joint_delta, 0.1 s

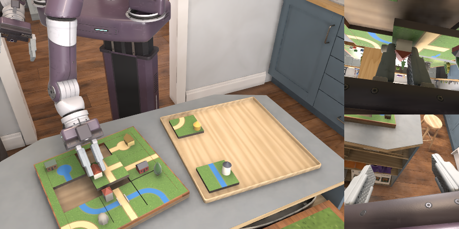R joints 55 16 58 131 -78 -63 122, 288 -178 210, 70 51 -50, 71 -56 43, 94. L joints -9 53 33 80 77 -40 -19, 536 251 76, 42 56 -71, -80 60 0, 23. Torso joints 836. Base. Camera 993 633 688, -74 -28 -61, -35 94 0

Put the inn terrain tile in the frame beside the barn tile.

L500514503488493499509477 B500500500
